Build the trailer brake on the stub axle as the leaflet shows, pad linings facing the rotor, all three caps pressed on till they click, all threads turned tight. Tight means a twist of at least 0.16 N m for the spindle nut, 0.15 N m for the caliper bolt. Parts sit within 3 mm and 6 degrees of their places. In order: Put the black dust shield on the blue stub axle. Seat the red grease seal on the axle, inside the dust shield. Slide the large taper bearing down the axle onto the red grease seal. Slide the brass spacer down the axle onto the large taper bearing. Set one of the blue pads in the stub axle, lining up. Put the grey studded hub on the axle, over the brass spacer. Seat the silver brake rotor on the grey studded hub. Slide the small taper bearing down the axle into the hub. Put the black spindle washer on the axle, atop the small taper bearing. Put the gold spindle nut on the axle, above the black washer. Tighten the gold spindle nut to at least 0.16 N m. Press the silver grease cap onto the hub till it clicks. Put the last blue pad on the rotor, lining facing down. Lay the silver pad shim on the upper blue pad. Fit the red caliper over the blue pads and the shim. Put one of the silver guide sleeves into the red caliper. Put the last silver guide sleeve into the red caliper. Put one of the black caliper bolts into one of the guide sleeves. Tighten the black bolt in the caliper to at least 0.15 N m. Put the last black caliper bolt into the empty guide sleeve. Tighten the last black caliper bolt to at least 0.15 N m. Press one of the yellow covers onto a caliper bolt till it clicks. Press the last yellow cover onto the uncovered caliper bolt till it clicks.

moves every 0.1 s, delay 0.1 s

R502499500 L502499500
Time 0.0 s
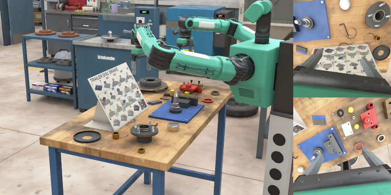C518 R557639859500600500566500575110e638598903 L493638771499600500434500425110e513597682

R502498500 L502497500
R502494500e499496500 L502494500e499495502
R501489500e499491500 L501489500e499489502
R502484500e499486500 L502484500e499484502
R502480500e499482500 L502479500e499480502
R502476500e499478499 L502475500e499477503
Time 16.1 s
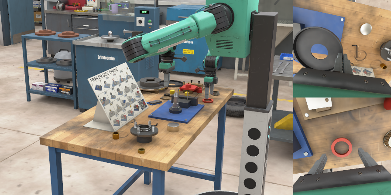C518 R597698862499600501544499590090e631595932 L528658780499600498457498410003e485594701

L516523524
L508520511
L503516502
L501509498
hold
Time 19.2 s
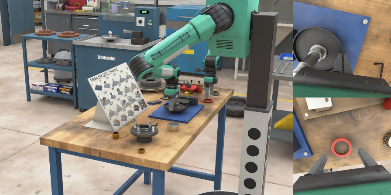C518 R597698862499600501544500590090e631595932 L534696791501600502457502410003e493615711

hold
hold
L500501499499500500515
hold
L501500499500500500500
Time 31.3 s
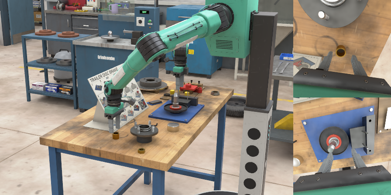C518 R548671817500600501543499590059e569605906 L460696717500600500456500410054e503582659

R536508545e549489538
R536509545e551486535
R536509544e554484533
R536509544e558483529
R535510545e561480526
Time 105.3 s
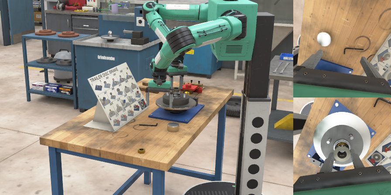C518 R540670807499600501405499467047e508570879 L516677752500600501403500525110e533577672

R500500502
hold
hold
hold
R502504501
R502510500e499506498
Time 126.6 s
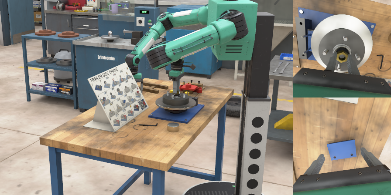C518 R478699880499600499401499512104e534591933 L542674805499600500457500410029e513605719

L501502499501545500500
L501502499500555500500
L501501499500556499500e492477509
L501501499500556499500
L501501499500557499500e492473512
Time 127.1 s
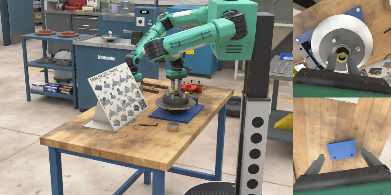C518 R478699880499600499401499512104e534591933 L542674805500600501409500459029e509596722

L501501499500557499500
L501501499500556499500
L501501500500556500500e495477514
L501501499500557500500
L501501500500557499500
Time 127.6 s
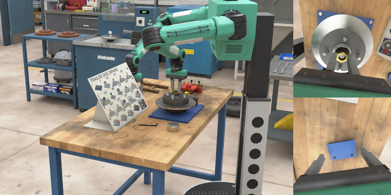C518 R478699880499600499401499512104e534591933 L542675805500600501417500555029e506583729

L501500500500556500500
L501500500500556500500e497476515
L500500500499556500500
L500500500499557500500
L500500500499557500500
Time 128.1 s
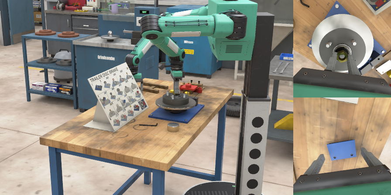C518 R477699880499600499401499512104e534591933 L542675805501600500503500600029e505571736

L500500500499556500500e500477518
L500500500499556500500
L500500500499556500500
L499499500500556500500e504479520
L499499500500556500500
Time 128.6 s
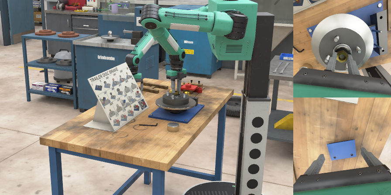C518 R478699880499600499401499512104e534591933 L542675805500600499586500550029e505561745

L499499500500553500500
L499499500500534501500
L499499500500513501500
hold
hold
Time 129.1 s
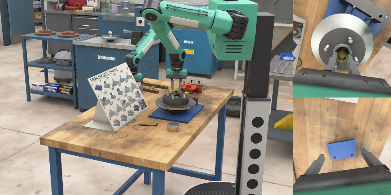C518 R478699880499600499401499512104e534591933 L542675805500600499598500482029e507553752

L499499500500500501514
hold
hold
hold
L502499499500496500500
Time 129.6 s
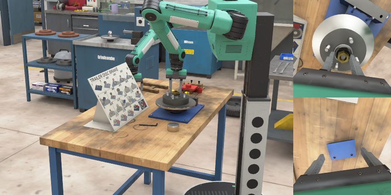C518 R477699880499600499401499512104e534591933 L541675805499600499598501482043e507553753

L502499499500477500500
L501499499501455500500
L501498498501444500500
L501498498501442500500
L502498499500443500500
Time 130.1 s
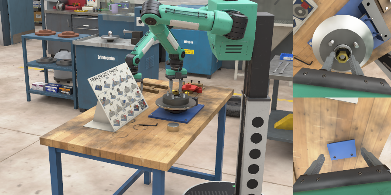C518 R477699880499600499401499512104e534591933 L541674805500600499594500534043e505558747

L502499499500442500500
L501500499500442501500
L501500499500442501500
L501500499500443501500e500520486
L501500498500443500500
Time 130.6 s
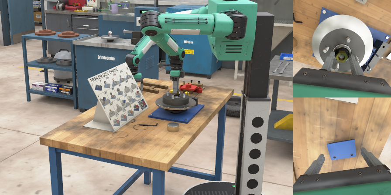C518 R477699880499600499401499512104e534591933 L541674806500600499517501599043e504570737

L502500499500442500500
L502500499500442501500
L501500499500442501500
L501499499500442501500
L501499499500442500500e505522486
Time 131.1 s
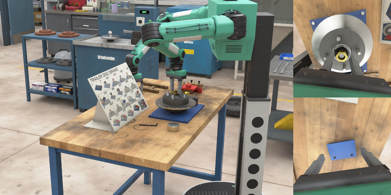C518 R477699880499600499401499512104e534591933 L541674805501600500423501564043e506582730

L502500498500442500500
L501501498500443501500
L501501499500443501500e507524489
L501501499500442501500
L501501499500446501500
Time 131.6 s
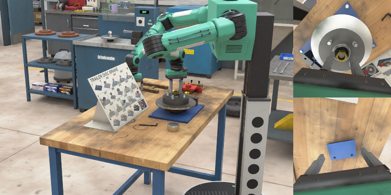C518 R477699880499600499401499512104e534591933 L541675805500600500406500466043e509594723

L502501499500466500500
L502500499501487500500
hold
L501500499500500500460
L501500499500500500460
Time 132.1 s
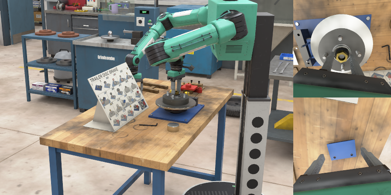C518 R477699880499600499401499512104e534591933 L541675805500600501435501424043e511601720

L501499500500500500465
L500499499
L500499499500504500500
L500499499500524500500e495486505
L500499499500545500500
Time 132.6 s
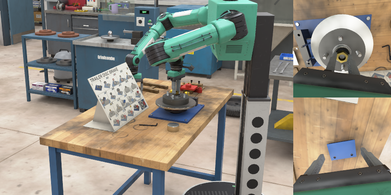C518 R478699880499600499401499512104e534591933 L542675806500600501434501425029e511601720

L501499500500556500500
L501499500500558500500e491472512
L501499500500558500500
L501499500500558500500
L501499500500559499500e494474512
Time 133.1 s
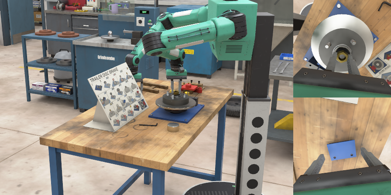C518 R477699880499600499401499512104e534591933 L542675805500600500400500507029e507589726

L501499500500558499500
L501499500500558499500
L502499500500558499500e497476515
L502499500500558499500
L502499500500558499500
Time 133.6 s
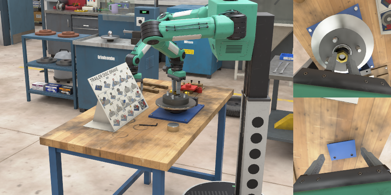C518 R477699880499600499401499512104e534591933 L542675805500600500457500590029e505577733

L502499500500558500500e499475517
L502499500499558500500
L501499500499558500500
L501499500499558500500
L501499500499558500500
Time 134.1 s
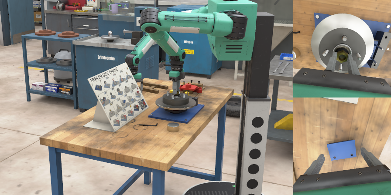C518 R477699880499600499401499512104e534591933 L542675805500600500557500582029e505565742

L501499500499558500500e503477520
L501499500499558500500
L500499500499553500500
L500499500499535500500
hold
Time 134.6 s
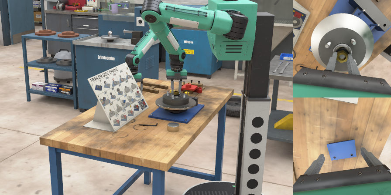C518 R477699880499600499401499512104e534591933 L542675805500600500600500494029e507554752

hold
L500499500500500501500
hold
hold
L500499500500499501514
hold
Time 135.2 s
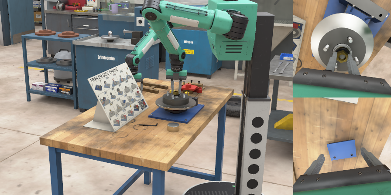C518 R477699880499600499401499512104e534591933 L542675805500600500598500481029e507553753

L501499499
hold
L502499498500496500500
L502499499500477500500
L501498499501456500500
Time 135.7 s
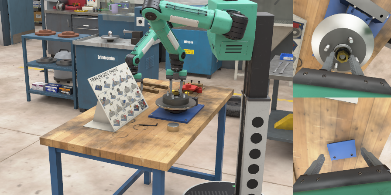C518 R477699880499600499401499512104e534591933 L542675805499600499599500484043e507553753

L501498498501444500500
L501498498500442500500e497518482
L501498499500443500500
L501499500500443501500
L502499499500442501500
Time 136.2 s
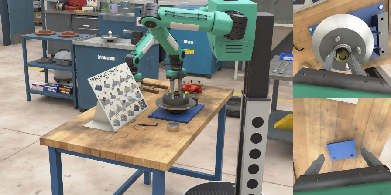C518 R477699880499600499401499512104e534591933 L542674805500600499572500569043e505561744

L501500498500442500500
L501499498501442500500
L501499499500443501500
L501500499500442501500
L501500500500442500500
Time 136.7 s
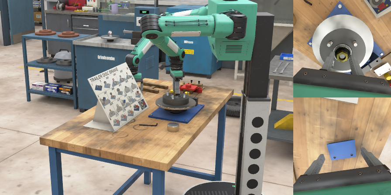C518 R477699880499600499401499512104e534591933 L542674805501600500476501597043e505573735

L502499499500443500500e503521485
L502499499500443501500
L501500499500442501500
L501500499500442500500
L501500499500442500500e506522487
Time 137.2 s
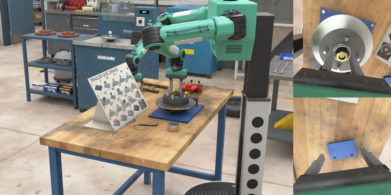C518 R477699880499600499401499512104e534592933 L542674805500600500404500528043e506586727

L501501499500442501500
L501501499500442501500
L501502499500446501500
L501501499500466500500
L501500499500487500500
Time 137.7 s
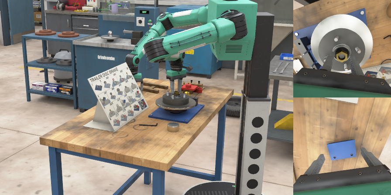C518 R477699880499600499401499512104e534591933 L541675805500600500427500432043e510599721

hold
L501499500500500500460
L502499499500500500460
L501499499500500501469
hold
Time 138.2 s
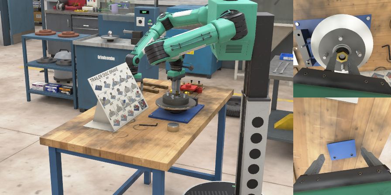C518 R478699880499600499401499512104e534591933 L541675806500600500435500424029e511600721

L501499498500504500500
L501499499500523500500e495487504
L501499499500545500500
L501499499500556500500e491473510
L501499499501557500500
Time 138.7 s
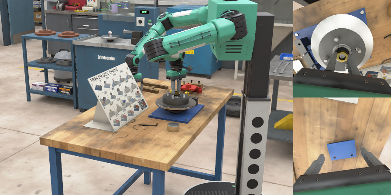C518 R477699880499600499401499512104e534591933 L542675806500600500414500448029e509596723

L501499499500558500500
L501499499500558500500e494475513
L501499499500558499500
L501499499500558499500e495473513
L501499499500558499500
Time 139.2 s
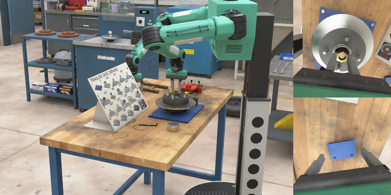C518 R477699880499600499401499512104e534591933 L542675805500600500412500548029e506583729

L501499499500558499500
L501499499500557500500e498475515
L501499499500558500500
L501499499499558500500
L501499499499558500500
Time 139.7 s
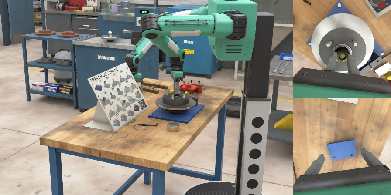C518 R477699880499600499401499512104e534591933 L542675805500600500498500600029e504571738

L500499499499558500500
L500499499499558500500e502476520
L500499499499558500500
L500499499499558500500
L500499500499558500500e505476523
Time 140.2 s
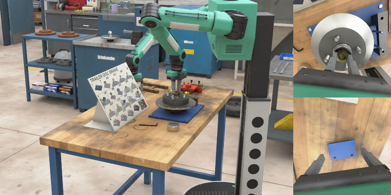C518 R478699880499600499401499512104e534591933 L542675805500600500585500552029e505559747

L500499500499553501500
L500499500500534501500
L500499500500514501500
hold
hold
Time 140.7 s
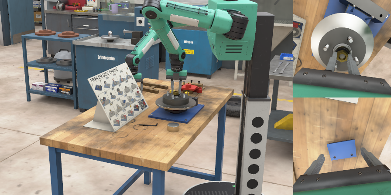C518 R478699880499600499401499512104e534591933 L542675805500600500598500482029e507551755

L500499500500499500514
hold
hold
L501499499500500501500
L501499499500496501500
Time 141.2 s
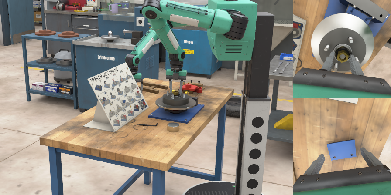C518 R477699880499600499401499512104e534591933 L541675805500600500598500482043e507551755

L502499498500477500500
L502498498500455500500
L501498498501444500500
L501498499501443501500
L501499499500442500500
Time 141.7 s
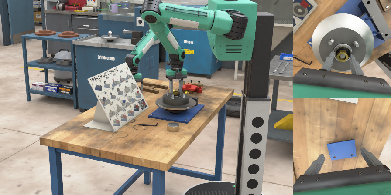C518 R477699880499600499401499512104e534591933 L542675805500600500594500534043e506556749

L501499500500443500500
L501500499500443500500
L502499499500442501500
L502499499500442501500
L501500499500442500500
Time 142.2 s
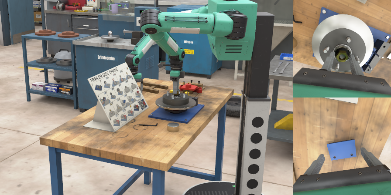C518 R477699880499600499401499512104e534591933 L542675805501600499518500598043e504568739

L501500499500442500500e502522485
L501500499500442501500
L501500499500443501500
L502500499500442500500
L501499499500443500500e504521486
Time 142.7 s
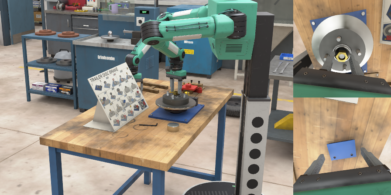C518 R478699880499600499401499512104e534591933 L542675805501600500423501564043e505580731

L501499499500442501500
L501500499500442501500
L502501499500442501500
L501502499500442500500e508525489
L501501499500447500500
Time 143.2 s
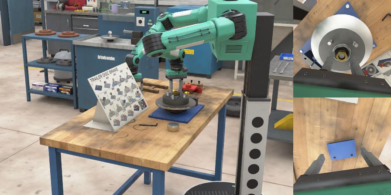C518 R477699880499600499401499512104e534591933 L541675805500600500406500465043e508593724

L501501499500466501500
hold
hold
L501499500500500500460
L501499499500500500460
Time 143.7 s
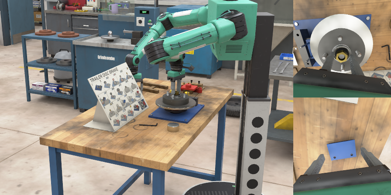C518 R477699880499600499401499512104e534591933 L541675805500600500435500424043e510599721

L501499499501500500460
hold
L501499498500504500500
L501499499500524500500
L501499499500545500500e493479508
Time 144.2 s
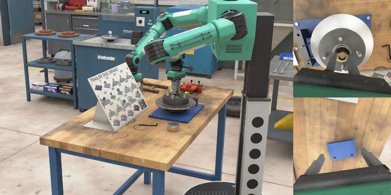C518 R478699880499600499401499512104e534591933 L541675806500600500434500425029e510599721

L502499499500555500500
L502499499500558499500e492473512
L502499499500558499500
L502499499500558499500
L502499499500558499500e495474514
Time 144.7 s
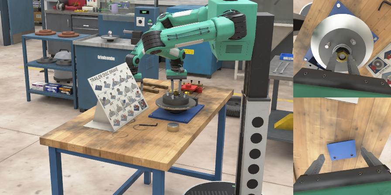C518 R477699880499600499401499512104e534592933 L542675806500600500400500508029e507588727

L502499499500557499500
L502499499500557499500
L502499499499558499500e497476515
L502499499499558500500
L502499498499557500500
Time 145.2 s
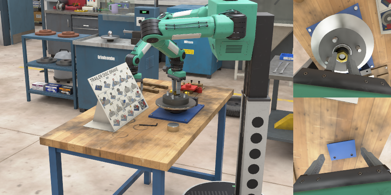C518 R477699880499600499401499512104e534591933 L542676805500600500457500591029e505575735

L502499498499558500500e500477518
L501499498499558500500
L501499498499558500500
L501499498499558500500e502475520
L500499498499558500500
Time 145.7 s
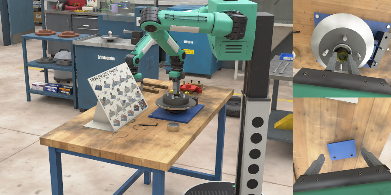C518 R477699880499600499401499512104e534591933 L542676805500600500557500582029e505563743

L500499498499558500500e502489510
L500499499499557501500e501495505
L500499499499554501500
L500499499499535501500
hold
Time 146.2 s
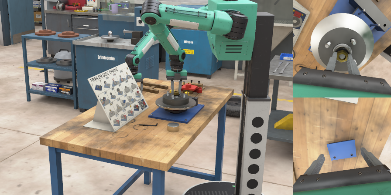C518 R477699880499600499401499512104e534591933 L542676805500600500600500494029e506556750

L500499499499502501500
hold
hold
L500499499500500501514
hold
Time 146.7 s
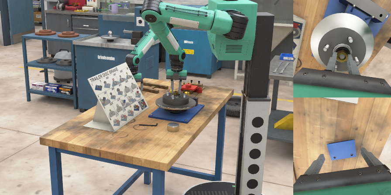C518 R477699880499600499401499512104e534591933 L542676805500600500598500482029e506555751

hold
hold
L502499499499496500500
L502498499500477500500
L501498499500456500500
